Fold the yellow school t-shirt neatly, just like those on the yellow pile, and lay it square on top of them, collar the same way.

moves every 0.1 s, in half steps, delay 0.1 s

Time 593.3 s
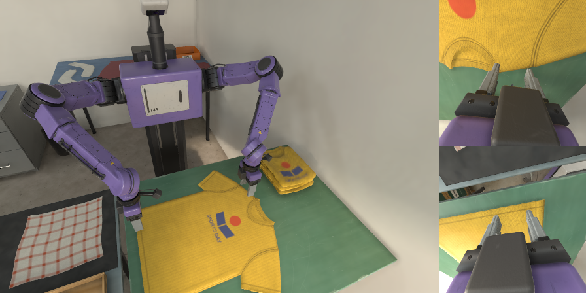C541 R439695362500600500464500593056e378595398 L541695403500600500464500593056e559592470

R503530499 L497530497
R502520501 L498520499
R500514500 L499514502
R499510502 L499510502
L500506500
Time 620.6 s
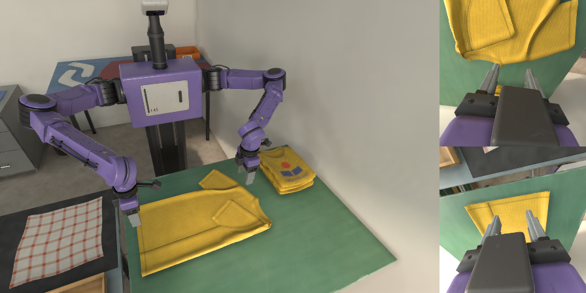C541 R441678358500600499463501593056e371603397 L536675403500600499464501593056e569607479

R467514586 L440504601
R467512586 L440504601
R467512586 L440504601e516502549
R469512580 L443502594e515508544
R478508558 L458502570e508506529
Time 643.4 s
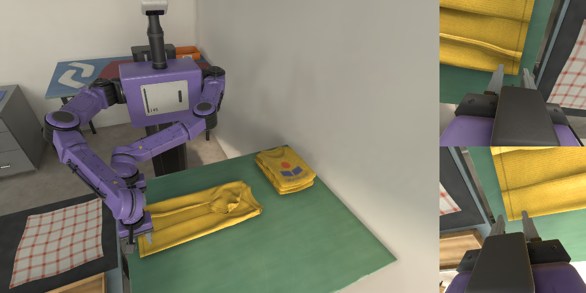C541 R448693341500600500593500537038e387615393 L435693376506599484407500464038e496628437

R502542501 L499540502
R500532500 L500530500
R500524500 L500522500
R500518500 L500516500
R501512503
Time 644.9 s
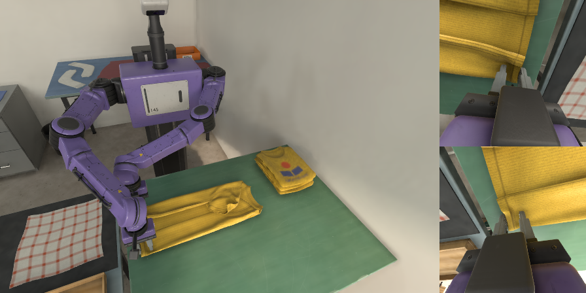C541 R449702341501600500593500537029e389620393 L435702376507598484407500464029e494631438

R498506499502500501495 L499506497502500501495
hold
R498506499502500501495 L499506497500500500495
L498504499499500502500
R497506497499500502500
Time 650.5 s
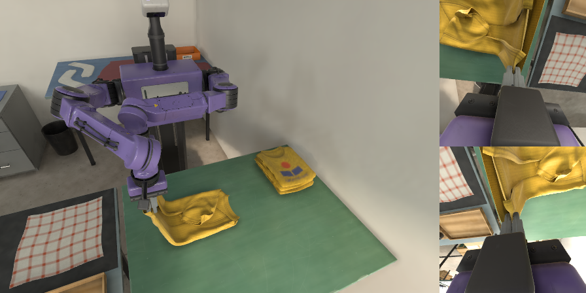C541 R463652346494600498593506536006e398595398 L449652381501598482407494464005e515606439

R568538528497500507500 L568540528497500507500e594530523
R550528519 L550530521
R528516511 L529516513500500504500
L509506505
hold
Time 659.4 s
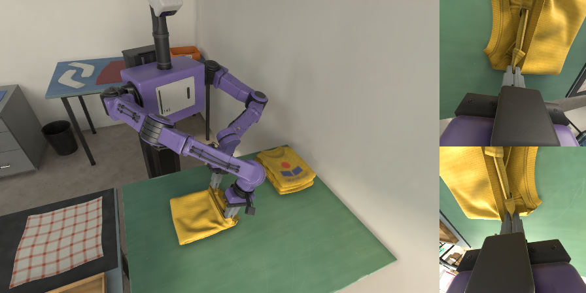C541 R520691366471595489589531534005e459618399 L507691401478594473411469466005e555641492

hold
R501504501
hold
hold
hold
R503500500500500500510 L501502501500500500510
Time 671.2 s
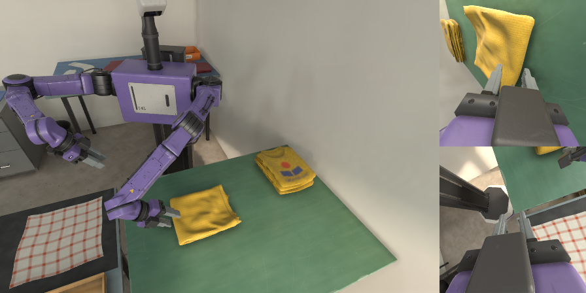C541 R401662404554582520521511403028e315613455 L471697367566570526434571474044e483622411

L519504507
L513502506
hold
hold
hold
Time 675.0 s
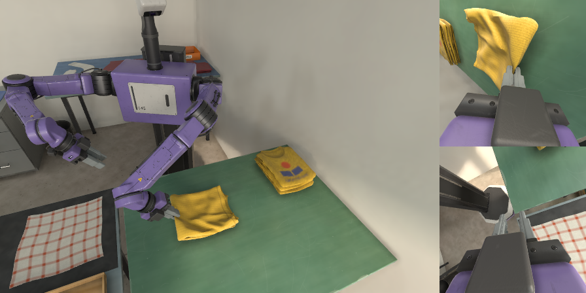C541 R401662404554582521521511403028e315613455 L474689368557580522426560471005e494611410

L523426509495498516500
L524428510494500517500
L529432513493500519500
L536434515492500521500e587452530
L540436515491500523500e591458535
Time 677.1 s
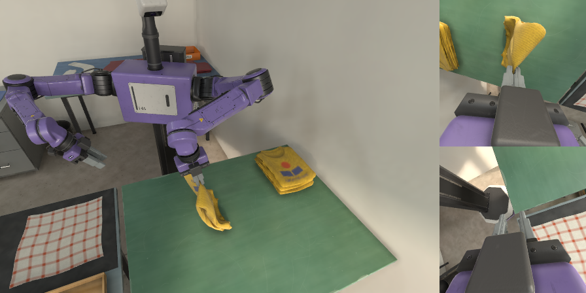C541 R401662404554582521521511403028e315613455 L496653376518598507409519464005e542589431

L549456520491500523500
L550458521493500524500
L549462520492500521500
L536472515495500516500
hold
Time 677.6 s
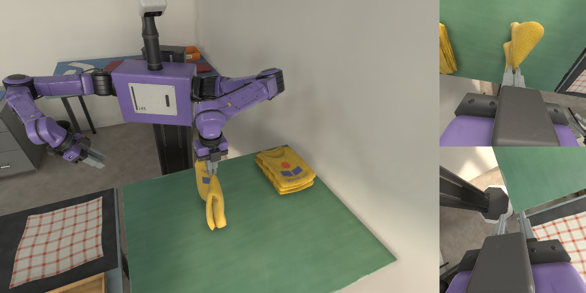C541 R401662404554582520521511403028e315613455 L505645380502600501407502463005e556593444

hold
hold
hold
hold
hold
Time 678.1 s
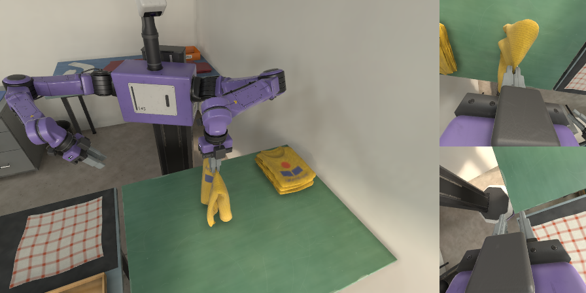C541 R401662404554582521521511403028e315613455 L507643381500600500407500463005e558595447

R500496500 L500496500
R500484500e500486500 L500484500e501490498
R500468500e500468500 L500466500e501474498
R500448500e500452500 L500448500e501456498
R499434502e500442500 L500434500e500442500
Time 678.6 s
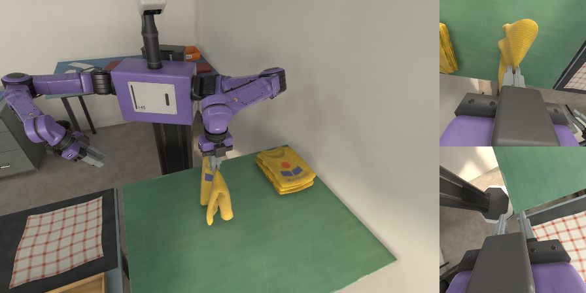C541 R401659404554582521521511403028e315611455 L507640381500600500407500463005e558593447

R499430502e500438500 L500432500e499438502
R499436502e500440500 L500436500e499440502
R500446500e500444500 L500444500e500444500
R500450500e500446500 L500448500e502446501
R500458500e501448498 L500458500e503450499
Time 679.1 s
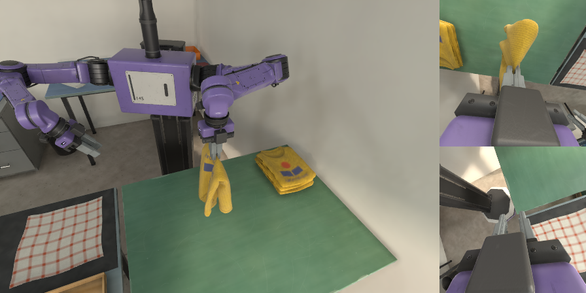C541 R401646404554582521521511403028e315600455 L507628381500600500407500463005e558582447

R500472500 L500472500
hold
L499496502
hold
hold
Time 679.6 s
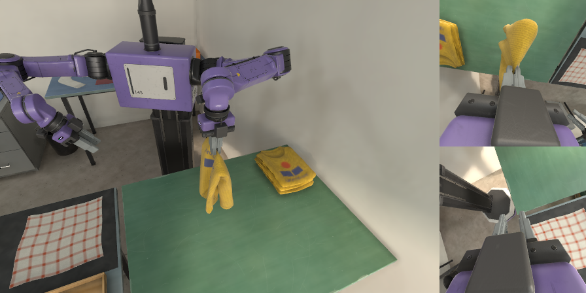C541 R401642404554582521521511403028e315593455 L507624381500600500407500463005e558575446

hold
hold
hold
R500500500
hold
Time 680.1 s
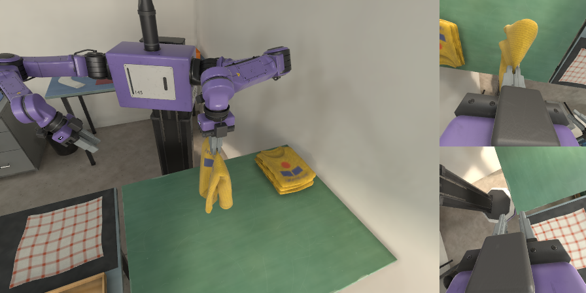C541 R401642404554582520521511403028e315593455 L507623381500600500407500463005e558575447

hold
hold
hold
hold
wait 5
R500500500500500500516 L508500510500512500500
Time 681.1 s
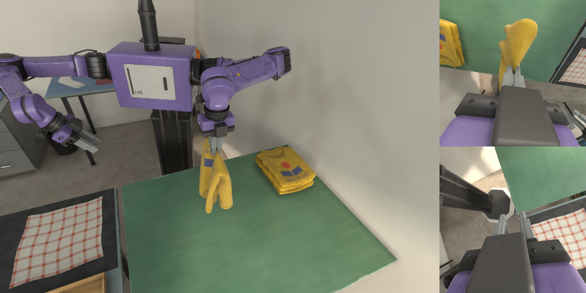C541 R401642404554582521521511403028e315593455 L507623381500600500407500463005e558575446

R500500500500500500533 L517500522500526500500
L525500532500536500500
R501498503500500500516 L529498537500540500500
L529498537500540500500
R500500500500500500517 L527498536500540500500
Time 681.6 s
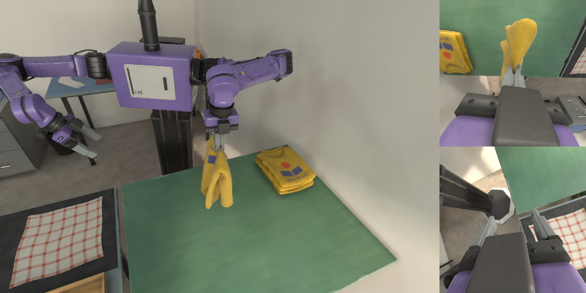C541 R401642404554582521521511403077e315593455 L511623385500600500402500481005e562578450

L527500536500540500500
L527500536500540500500
R500500500 L526500537501540498500
L526500537501540498500
L527498536501540498500
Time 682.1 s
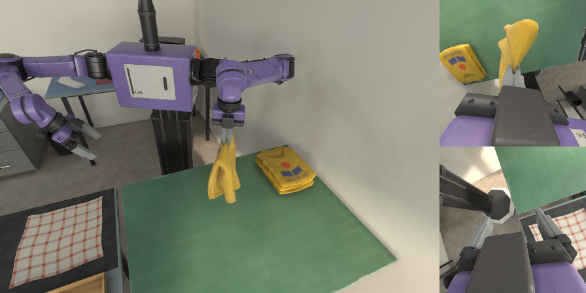C541 R401642404554582521521511403094e315593455 L516624393500600500400500509005e567584457

L527498536500540500500
L527498536500540500500
L527500536500540500500
L527500536501540498500
L527500536501540498500
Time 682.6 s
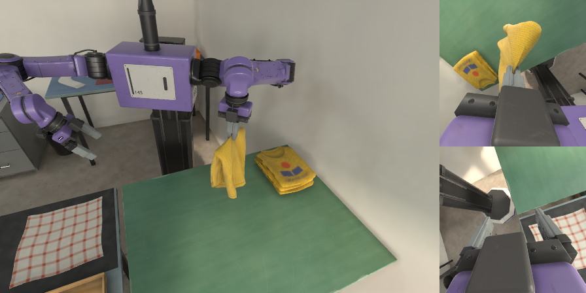C541 R401642404554582521521511403094e315593455 L522623400500600499407500536005e570591464

L527500536501540498500
L527500536501540498500
L527500536500540500500
L527500536500540500500
L527498536500540500500
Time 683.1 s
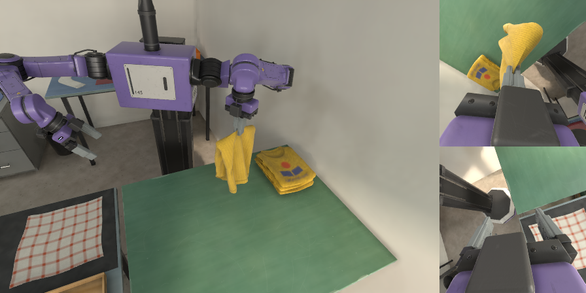C541 R401642404554582521521511403094e315593455 L527623407500600499420500561005e572599470

L526500537501540498500
L527500536501540498500
L527500536501542498500e500526531
L527500536503540499500e501520536
L527500536503540499500e500512538
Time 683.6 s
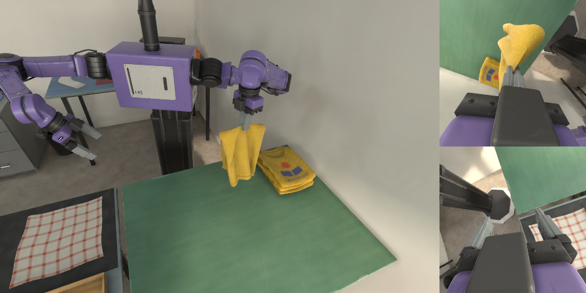C541 R401642404554582521521511403094e315593455 L533623414500600499441501580004e573607476

L526500537501540498500e500512542
L526498535500538500500e499506544
L519498526500528500500
hold
hold
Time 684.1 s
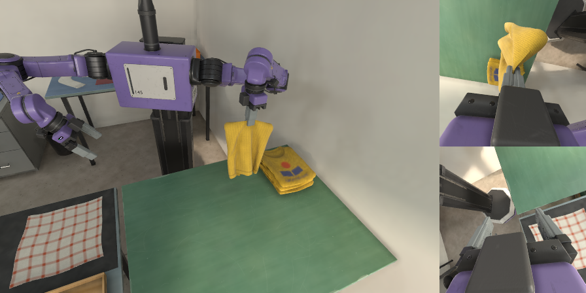C541 R401642404554582521521511403094e315593455 L538623421500600499462501593004e573610485

hold
hold
hold
hold
hold
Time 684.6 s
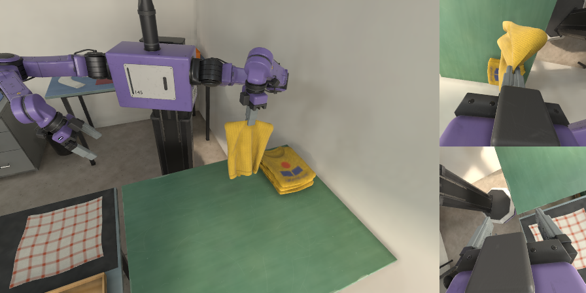C541 R401642404554582521521511403094e315593455 L538623421500600500463500593004e573609486

hold
hold
hold
hold
hold
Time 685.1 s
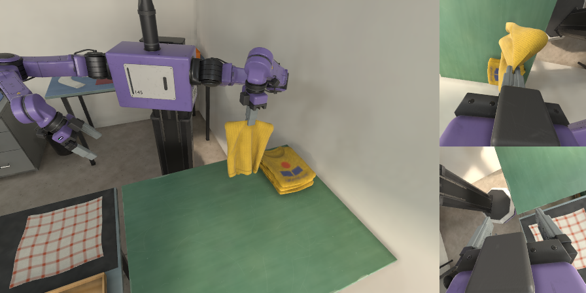C541 R401642404554582521521511403094e315593455 L538623421500600500463500593004e573609486

hold
hold
hold
hold
hold
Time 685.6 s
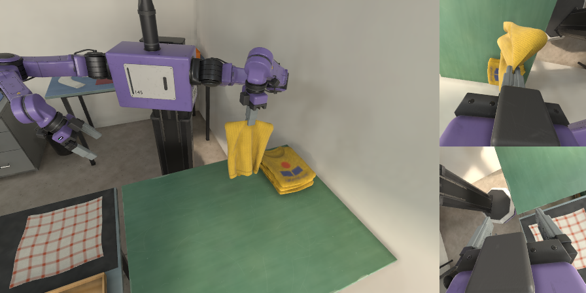C541 R401642404554582521521511403094e315593455 L538623421500600500463500593004e573609486

hold
hold
hold
hold
hold
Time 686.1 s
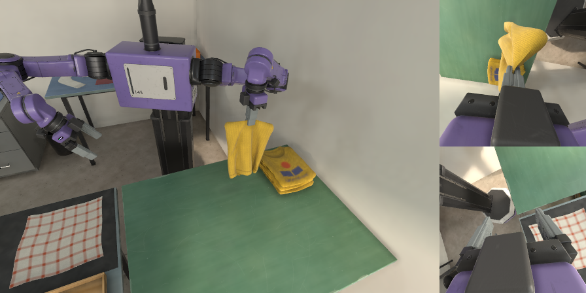C541 R401642404554582521521511403094e315593455 L538623421500600500463500593004e573609486

hold
hold
hold
hold
hold
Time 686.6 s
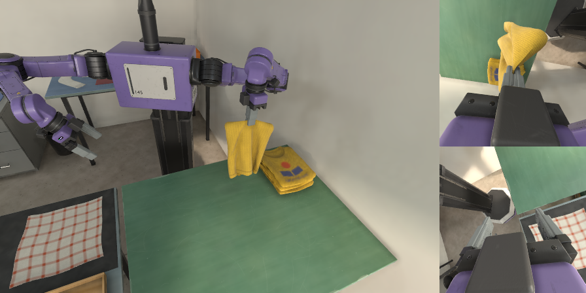C541 R401642404554582521521511403094e315593455 L538623421500600500463500593004e573609486

hold
hold
hold
hold
hold
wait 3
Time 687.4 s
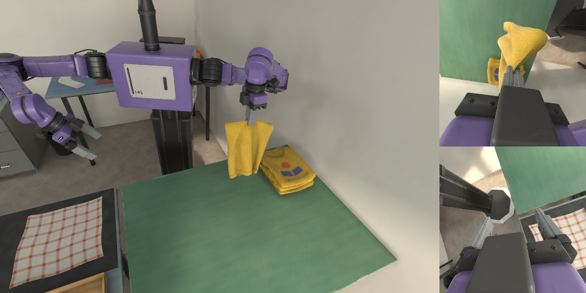C541 R401642404554582521521511403094e315593455 L538623421500600500463500593004e573609486

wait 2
B500500504
B500500517
B500500536
L503500502 B500500551
R504498501 B500500554
B500500544
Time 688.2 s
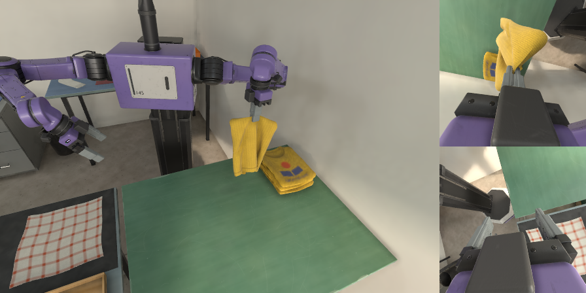C541 R409642401552582525529511405094e319593445 L544623429500600500456500590004e574609497

B500500526
L496498499
R494502500 L494498498
hold
hold
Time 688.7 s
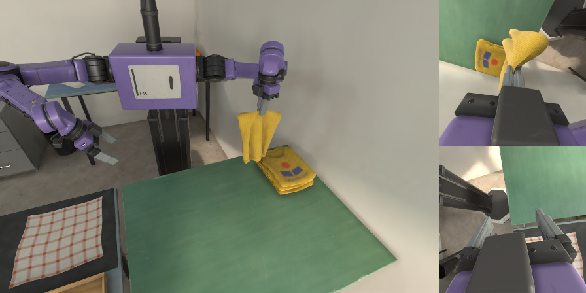C541 R418642399550582529537511408094e325593435 L551623439500600500448500586004e574609508

hold
hold
hold
hold
hold
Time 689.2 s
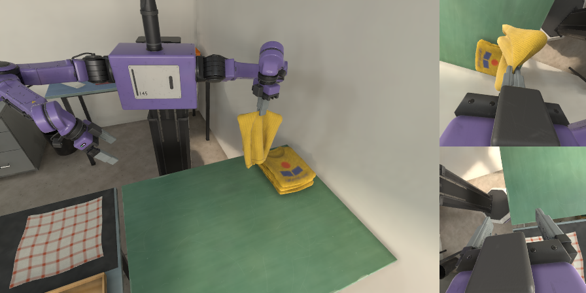C541 R418642399550582529537511408094e325593435 L551623438500600500448500586004e574609508

hold
L519500524500504500500
L536500547500510500500
L552502569500514500500
L558502577501514498500
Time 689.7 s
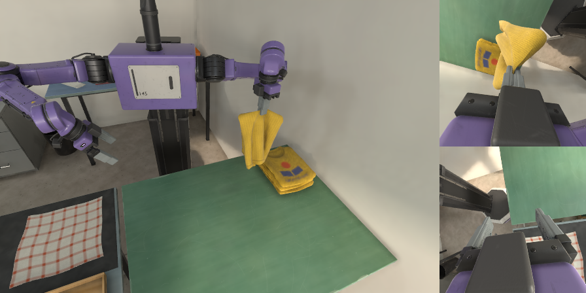C541 R418642399550582529536511408094e325593435 L553624441500600499450500587004e573610511

L559502578501514498500
L561502577501516498500
L559502575501516498500
L556504576501514498500
L553510573501510498500
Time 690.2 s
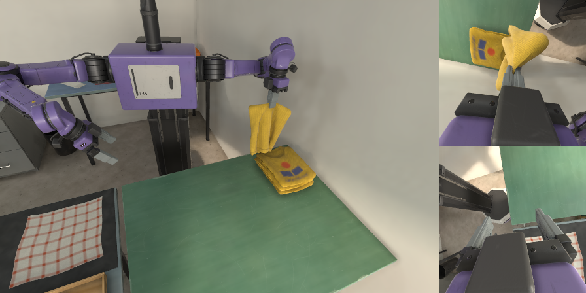C541 R418642399550582529537511408094e325593435 L565624456500600499459501591004e565611529

L546516569e452502561
L543520564e454504553
L537524558e455508548
L527534542e464520535
L514546523e473528522
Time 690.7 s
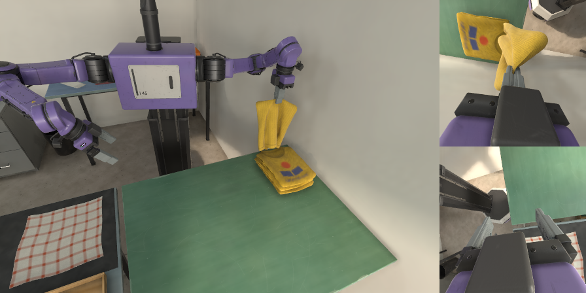C541 R418642399550582529537511408094e325593435 L574627470500600500463500593004e556612542

L505554510e480532511
L501556498e485532505
L507544480e504518490
L516528458e525500474
L522516442e540486463
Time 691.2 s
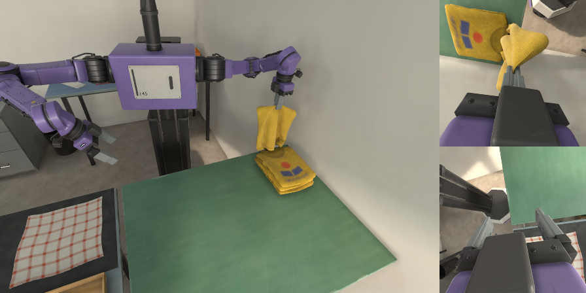C541 R418642399550582529537511408094e325593435 L576637472500600500463500593004e552617544

L525514434500500500500e545478457
L528518431502500501500e546476453
L528522429504500501500
L528526429506500502500
L526526430506500502500
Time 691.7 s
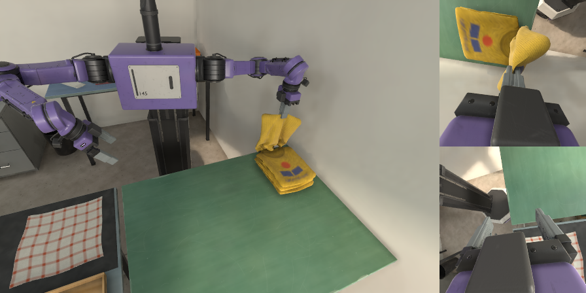C541 R418642399550582529537511408094e325593435 L581641460499600502463498593004e561613535

L521518449504500501500
L512510471
L504502490
hold
hold
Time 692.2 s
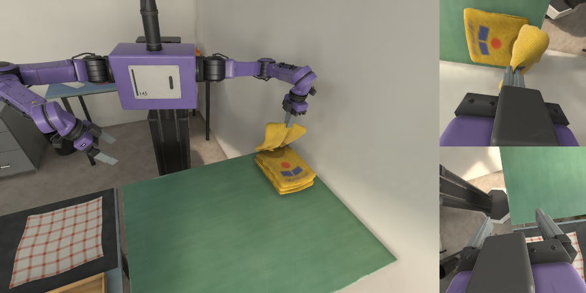C541 R418642399550582529536511408094e325593435 L585645450498600505463495593004e567611527

hold
hold
hold
hold
hold
L505498486504502501500
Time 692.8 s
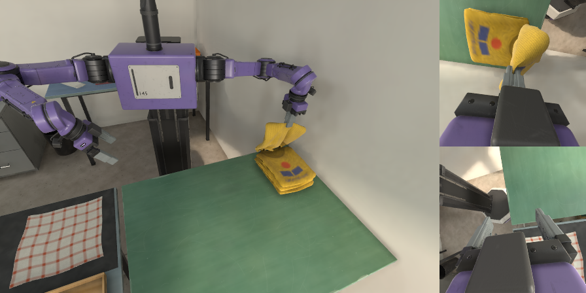C541 R418642399550582529537511408094e325593435 L585645450498600505463495593004e567611527

L511496469506502502500
L516492458507500504500
L518494452507500504500
L518504455509500502500
L518518455510500504500
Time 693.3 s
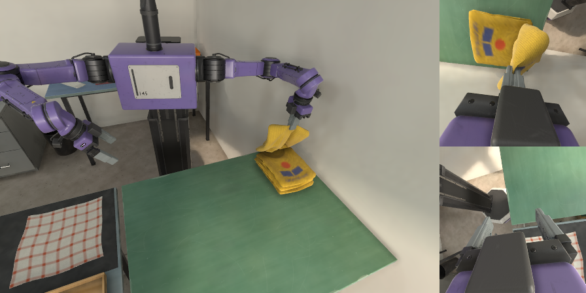C541 R418642399550582529537511408094e325593435 L587644444496600509464490593004e570608520

L518530455511500502500
L519534453510500504500
L518536452510500504500
L518536455510500504500
L516540458510500504500
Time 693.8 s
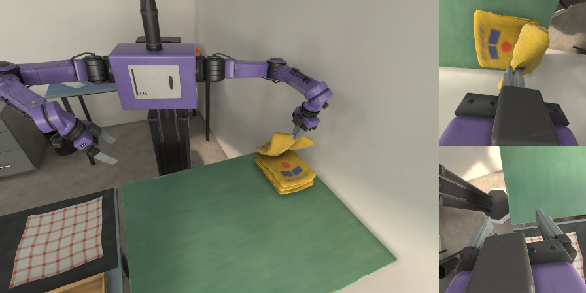C541 R418642399550582529536511408094e325593435 L591650435493598517464482592004e574605508

L514544462510500504500
L514548462510500504500
L515550465510500504500
L513552464510500504500
L513548466510500504500
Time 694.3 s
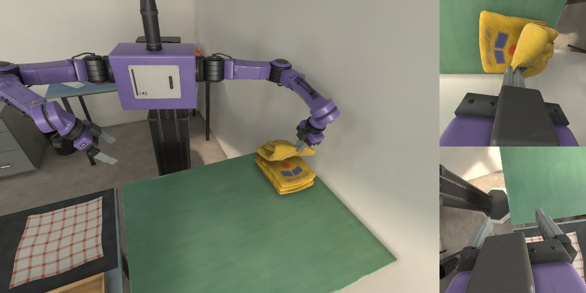C541 R418642399550582529536511408094e325593435 L594659427490596525465473590004e576603495

L508534475
L506518487
hold
hold
hold
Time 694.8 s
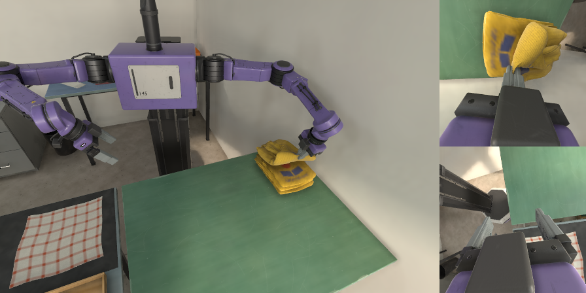C541 R418642399550582529537511408094e325593435 L595665423489595528465470589004e576602487

hold
hold
L502508489505490497500
L506516481510478495500
L508522473512470492500
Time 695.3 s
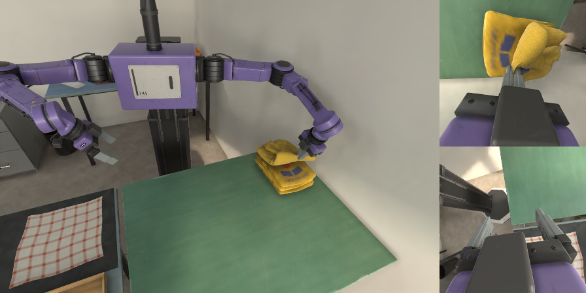C541 R418642399550582529537511408094e325593435 L596665423489595529463469587004e576602487

L508524470512466492500
L508526470512466489500
L509526471511466491500
L509530471511476494500
L511536472510486498500
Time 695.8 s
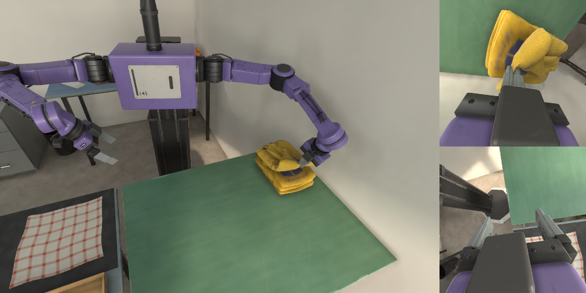C541 R418642399550582529536511408094e325593435 L597670417487593534442465574004e574601475

L509540471509494502500
L510540474507498501500
L506530481504500501500
L504516490
hold
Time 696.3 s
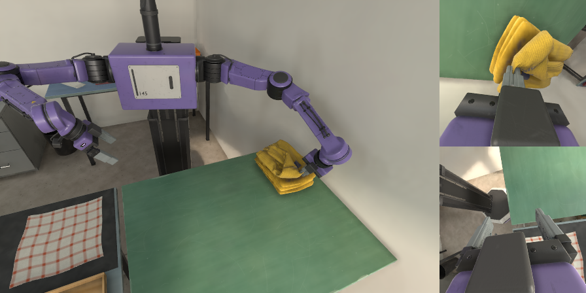C541 R418642399550582529536511408094e325593435 L599677412485591539440460569004e569604462

hold
hold
hold
L500508500499508504500
L500516500498516509500
L500524500496524510500
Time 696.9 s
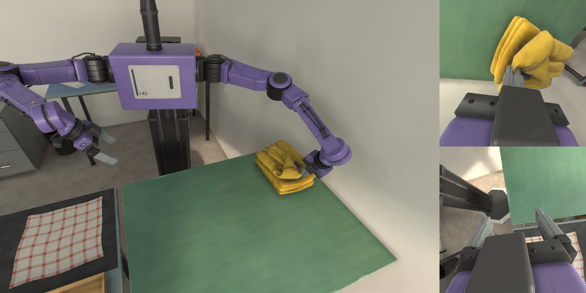C541 R418642399550582529537511408094e325593435 L599678412485591539440460570004e569604461

L500524500495526512500
L499524502495524509500
L500520503496518507500
L500516503498514506500
L500514503499512504500
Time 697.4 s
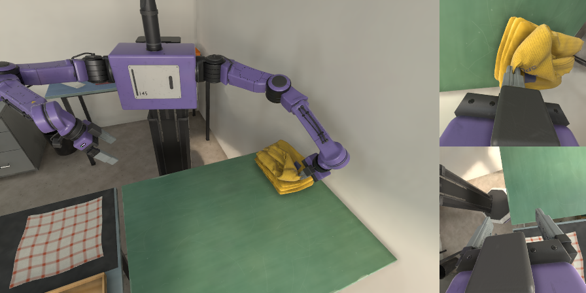C541 R418642399550582529537511408094e325593435 L599683412485591539455458579004e568607460

L499510502
hold
hold
hold
L501500498499500502510
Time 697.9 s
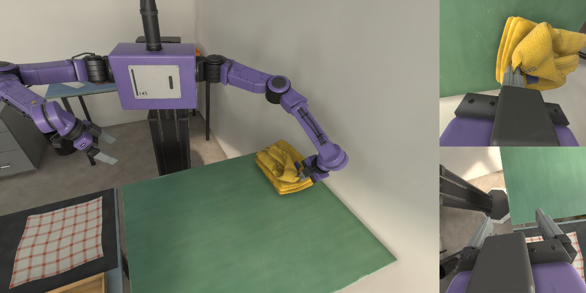C541 R418642399550582529537511408094e325593435 L599684412485591539460458581004e568607459

L501500496499500502518
L504498493497500500500
L504494490497500497508
L504492490494500498500
L505492488494500498500
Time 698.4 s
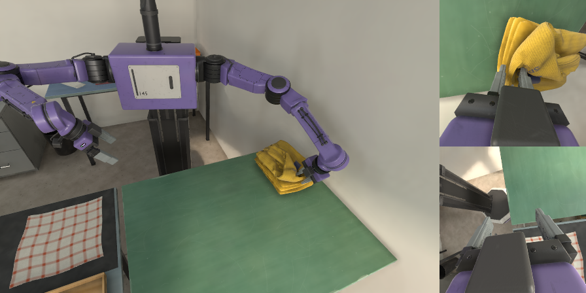C541 R418642399550582529537511408094e325593435 L600684411485591539460459582030e568607459

L506486487491502498500
L506478484489504498500
L506472484487506497500
L505466486484506497500
L500458494481506494500e524482558
